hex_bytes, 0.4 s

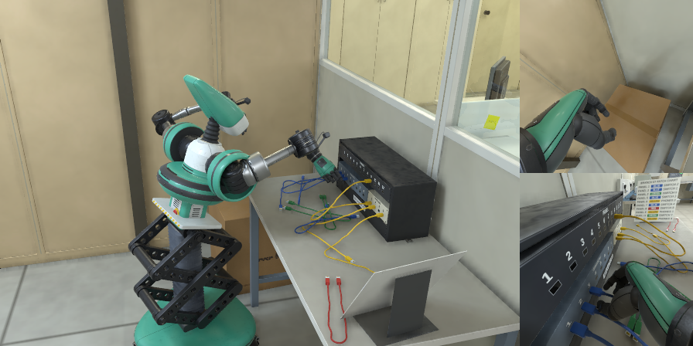R 363 922 1987, 62 77 15, 25 -1 -97, 12, tips 15 28 124, 15 67 126, 6 44 72, -10 40 66, -21 39 59. L -79 815 2337, 21 98 -6, -27 0 -96, 14, tips 15 -27 124, 15 -68 126, 6 -43 74, -10 -40 66, -21 -39 59. Base. Camera 1776, 0 41 91, 100 0 0

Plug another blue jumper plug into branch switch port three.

7FF8267307ED804802E188008008008008008008017FE80C800800800800800800800800800800800800DB0800800800800800800800800800800800800800800800800800800
